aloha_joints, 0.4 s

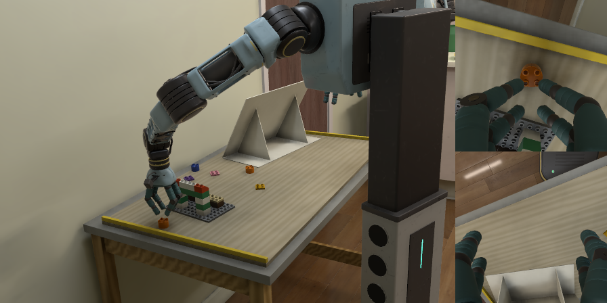R joints 71 82 -84 130 79 -82 -41, 352 -298 1048, 0 0 -100, 0 100 0, 112, tips 19 -66 131, 19 66 131, -19 66 131, -19 -66 131. L joints 39 55 -70 73 -111 60 52, 444 391 823, 0 0 -100, 83 56 0, 16, tips 18 16 131, 19 -16 131, -19 -16 131, -19 16 131. Torso joints 850. Base. Camera -807 1046 1465, 77 -55 -32, -60 -80 -7
[0.678, 0.963, -1.223, 1.270, -1.937, 1.045, 0.911, 0.14, 0.018, 0.016, 0.131, 0.019, -0.016, 0.131, -0.019, -0.016, 0.131, -0.019, 0.016, 0.131, 1.231, 1.439, -1.469, 2.276, 1.383, -1.423, -0.721, 1.00, 0.019, -0.066, 0.131, 0.019, 0.066, 0.131, -0.019, 0.066, 0.131, -0.019, -0.066, 0.131, 0.850, 0.000, 0.000, 0.000]

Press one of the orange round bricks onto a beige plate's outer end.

[0.667, 0.920, -1.229, 1.198, -1.943, 1.015, 0.891, 0.03, 0.018, 0.010, 0.131, 0.019, -0.010, 0.131, -0.019, -0.011, 0.131, -0.019, 0.011, 0.131, 1.231, 1.439, -1.469, 2.277, 1.383, -1.423, -0.721, 1.00, 0.019, -0.066, 0.131, 0.019, 0.066, 0.131, -0.019, 0.066, 0.131, -0.019, -0.066, 0.131, 0.850, 0.000, 0.000, 0.000]
